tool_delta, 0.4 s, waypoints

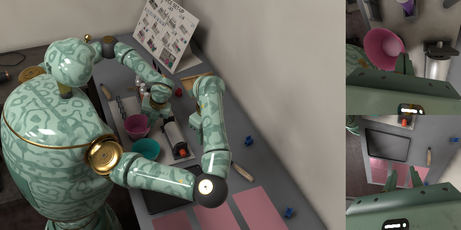R 107 899 804, 0 100 0, 73 0 69, 34. L -89 1088 1044, -26 97 1, 97 26 -1, 2. Base. Camera 1160, 0 70 71, 100 0 0

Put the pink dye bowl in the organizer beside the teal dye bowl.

R500500500500500500500 L499501515500500500502 B500500500
